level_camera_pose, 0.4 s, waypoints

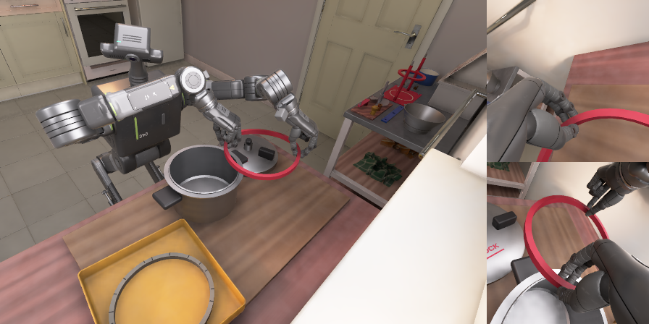R -7 503 679, 0 100 0, 99 0 -10, 5, tips 15 36 124, 24 56 126, 6 57 125, -10 43 56, -22 42 51. L 219 503 657, 0 100 0, -99 0 10, 5, tips 15 -37 124, 23 -56 125, 7 -57 125, -10 -42 56, -22 -42 51. Base. Camera 720, 6 65 76, 100 -9 0
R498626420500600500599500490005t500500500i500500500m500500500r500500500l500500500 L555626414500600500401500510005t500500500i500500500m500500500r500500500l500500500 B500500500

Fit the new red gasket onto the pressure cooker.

R470626419500600500594500465000t501514495i498492497m500494497l501500500 L523626399500600499407500536000t501487495i499508498m499505498l501501501
